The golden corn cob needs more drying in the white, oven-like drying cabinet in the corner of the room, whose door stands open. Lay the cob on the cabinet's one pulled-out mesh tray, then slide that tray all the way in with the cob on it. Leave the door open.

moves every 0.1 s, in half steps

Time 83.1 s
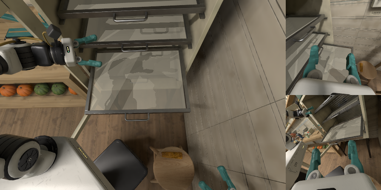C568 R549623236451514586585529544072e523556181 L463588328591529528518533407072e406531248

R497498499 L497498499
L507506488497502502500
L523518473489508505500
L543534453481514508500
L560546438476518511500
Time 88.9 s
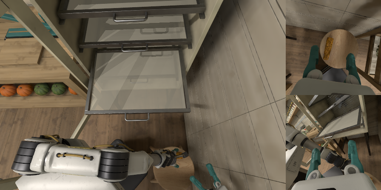C568 R549649236451514586585529544072e524580180 L543727243550587497493501400072e474615244

R498542501e500546500 L497542499e501546502
R498544501e502548499 L497544499e500546500
R497542499e502546499 L497544499e500546500
R497540499e500544500 L497540499e500544500
R497542499e501546502 L497542499e501546502
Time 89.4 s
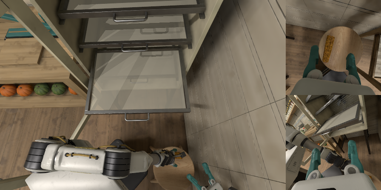C568 R549660236451514586585529544072e524591180 L543738243550587497493501400072e474627244

R497540499e500544500 L498540501e501544502
R497538499e500542500 L498538501e501544502
R496540500e500544500 L498540501e500544500
R497542502e500546500 L499542498e500546500
R498540501e500546500 L499540498e499544503
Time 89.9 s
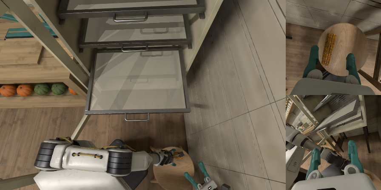C568 R549671236451514586585529544072e523603181 L543750243550587497493501400072e474638244

R499530498e496538500 L497530499e499534503
R497518499e497526499 L498518501e498522501
hold
hold
hold
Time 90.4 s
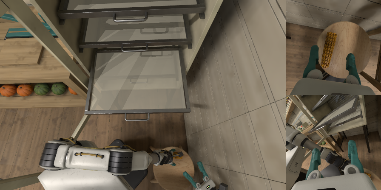C568 R549675236451514586585529544072e523608181 L543753243550587497493501400072e474643244

hold
hold
L498518504
L500540507
L503564512498498501500
L506576513
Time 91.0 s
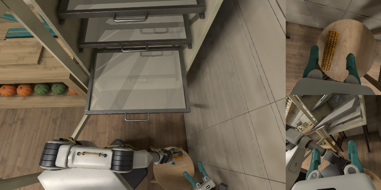C568 R549675236451514586585529544072e523608181 L543759244550587497493501400072e474650246

L505572508
L506558501
L506542501
L504532500
L501518502
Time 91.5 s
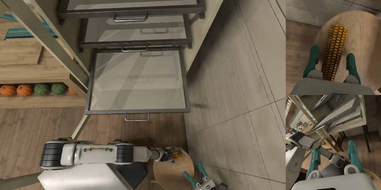C568 R549675236451514586585529544072e523608180 L546775245549587497494500400072e472668250

hold
hold
L497498499500500500460
L499498498500500500460
L499498498500500500460
L497498499
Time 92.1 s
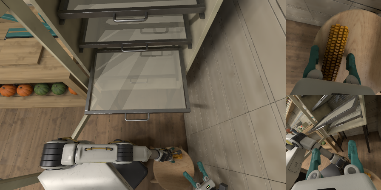C568 R549675236451514586585529544072e523608181 L546776245549587497494500400066e472669250

L497498499501500497460
L497498499501500497460
L497498499500500500490
L498498501500500500490
L498498501500500500490
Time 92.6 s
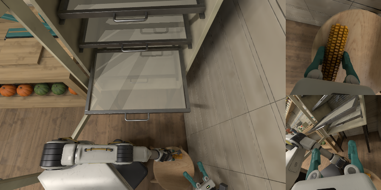C568 R549675236451514586585529544072e523608181 L546776245550587497494500400041e472669250

R497498499
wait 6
L499498498
hold
hold
L497498499
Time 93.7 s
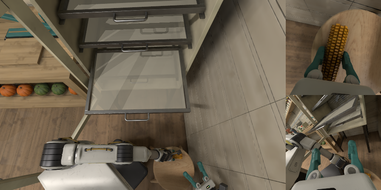C568 R549675236451514586585529544072e523608180 L546776245550587497494500400041e472669250

hold
hold
L498472504
L495442508500498500500
L496410512500494500500
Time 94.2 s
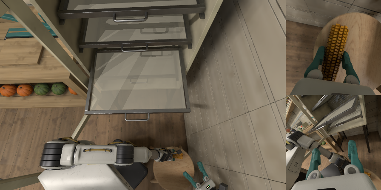C568 R549675236451514586585529544072e523608180 L545771246550587497494500400041e474662249

L494392516500490500500
L491380520499484498500
L491380523497480499500
L492382524497478499500
L492384524499476498500
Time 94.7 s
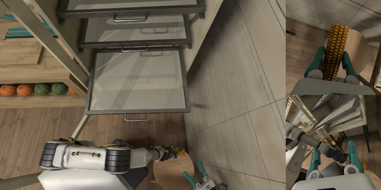C568 R549675236451514586585529544072e523608180 L544743251551586503508499400041e472634246

L490382525498476497500
L490380525496474498500
L491380527496474498500
L491382527499476498500
L490382525499476498500e450432504
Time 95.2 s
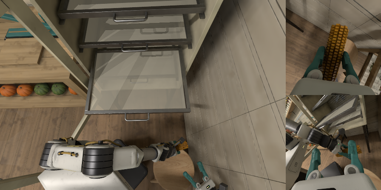C568 R549675236451514586585529544072e523608180 L541713258551585512529496404041e462611247

L490382525496474498500e447438503
L492382524496476498500
L490380528498476497500
L486382533499474498500
L480386539497472499500
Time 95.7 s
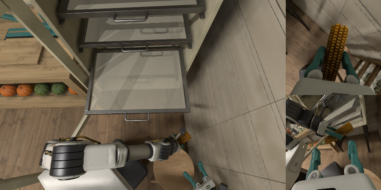C568 R549675236451514586585529544072e523608180 L539686264550584520547493412041e448597248

L472394549497472499500
L463402560500472500500
L452414574501470502500
L446426583499470503500
L439444590499472503500
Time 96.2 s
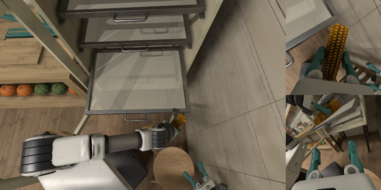C568 R549675236451514586585529544072e523608180 L529661281542585532569493428041e435589251

L434458593500474504500
L431470595500476504500
L429478596502476506500
L427484597503476505500
L427486600503478505500
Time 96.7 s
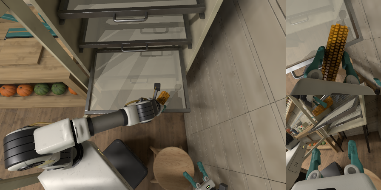C568 R549675236451514586585529544072e523608180 L512654306531586540583496444041e427586255

L429486596502478506500
L429488593502478506500
L444490575502482503500
L460492552501488502500
L479494526501494502500
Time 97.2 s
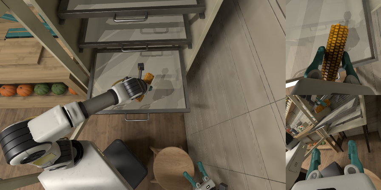C568 R549675236451514586585529544072e523608180 L498651326521587545591500458041e425586258

hold
hold
hold
L497516502
L497538507e519506500
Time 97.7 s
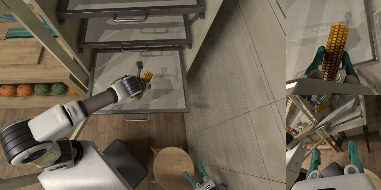C568 R549675236451514586585529544072e523608180 L497652328520587546591500459041e426586259

L496562512
L498574511
L495572510
L496558505
L497540502
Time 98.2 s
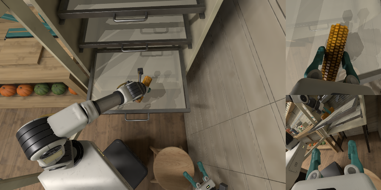C568 R549675236451514586585529544072e523608180 L497669331520587546591501459041e433589261

L497528499
L497520499
L497514499500500500524
L497506499
hold
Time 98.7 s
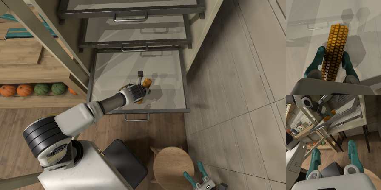C568 R549675236451514586585529544072e523608180 L497675331520587546591501459043e435590262

hold
hold
hold
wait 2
L495478492
L494456483500502500495
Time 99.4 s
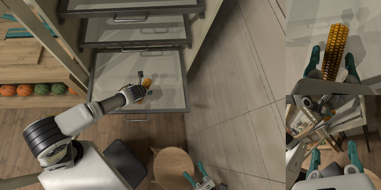C568 R549675236451514586585529544072e523608180 L497674330520587546591501459065e435590261

L494434466497504499500
L504430447496506500475
L523452425497506502500
L542482411497506502460
L555500400497508502473
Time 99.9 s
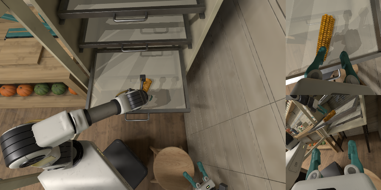C568 R549675236451514586585529544072e523608180 L501661315522588543589500455026e426586256

L556506402496508500474
L552512404496508500500
L548522412496506500500
L535540437496506500500
L521556463497506499500
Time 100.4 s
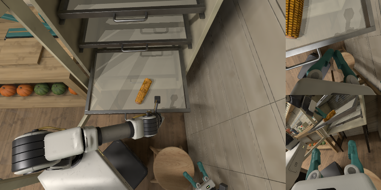C568 R549675236451514586585529544072e523608180 L514666292523589539586500450000e433588252

L507562488e533514493
L499556506497504499500e530514495
L495536522e522512505
L495518537500500500500e513508513
L496504545503498498500
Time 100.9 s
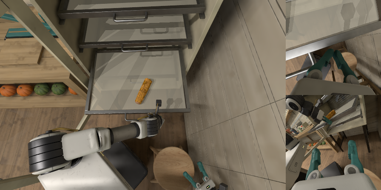C568 R549675236451514586585529544072e523608180 L515678294524590537585499447000e439591253

L496498553505496497500
L496498572509492496500
L496498589511488495500
L494496597514486496500
L493496600514486496500
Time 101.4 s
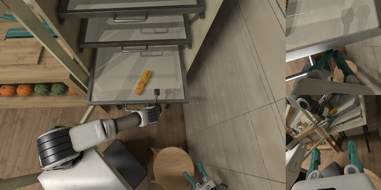C568 R549675236451514586585529544072e523608180 L515679309524587543588500452000e443594256

R497498499 L493496600516484495500
L492496598515484493500
L490496599516486495500
L491494601516486495500
L490494599516484495500
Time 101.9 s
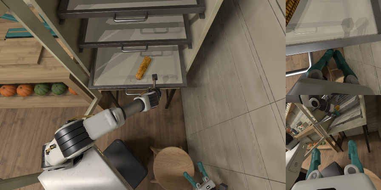C568 R549675236451514586585529544072e523608180 L515679335521579557594501465000e450600262

L490494599516484495500
L489494600516484495500
L489494597516486495500
L490494595513486494500
L490496588513488494500
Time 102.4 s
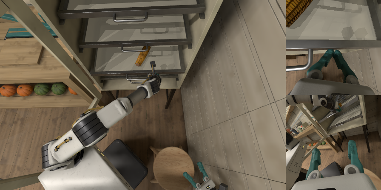C568 R549675236451514586585529544072e523608180 L515679357516571568597500477000e456609271

L490496569509490496500
L491496549506494498500
L492496539
L492496536
R497498502 L491496534
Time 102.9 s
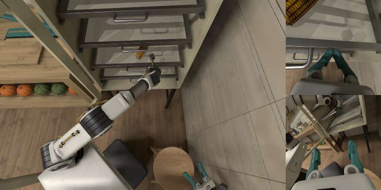C568 R549675236451514586585529544072e523608180 L514679369515568571598499481000e458615277

L491496530
L491496523
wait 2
L492496510
hold
L492494495
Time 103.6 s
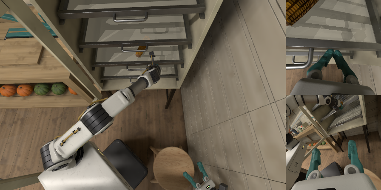C568 R549675236451514586585529544072e523608180 L514679372515568571598499481000e457617279

L493490471
L496484436502500499522e507468441
L501470406
L501460392500500500540
L500456393500498500540
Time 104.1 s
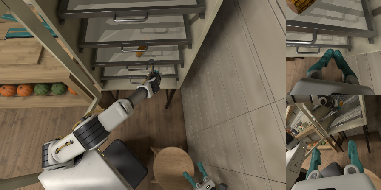C568 R549675236451514586585529544072e523608180 L514673355515568572598499480002e457607265

L500460407500498500540
L499468429501498502540
L498480456499500503530
L499492479498500501500
hold
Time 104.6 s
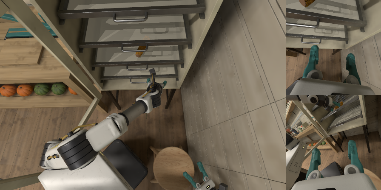C568 R549675236451514586585529544072e523608180 L514667339515568572598499481072e452601254

L497498499
hold
hold
hold
hold
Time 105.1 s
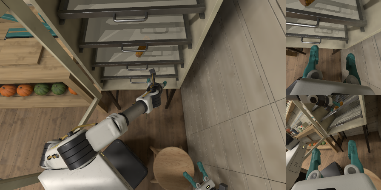C568 R549675236451514586585529544072e523608180 L514667339515568572598499481072e452601254

hold
hold
hold
hold
hold
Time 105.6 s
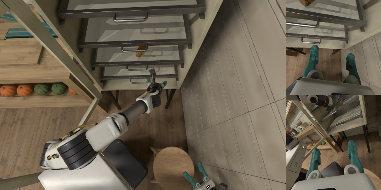C568 R549675236451514586585529544072e523608180 L514667339515568572598499481072e452601254

done
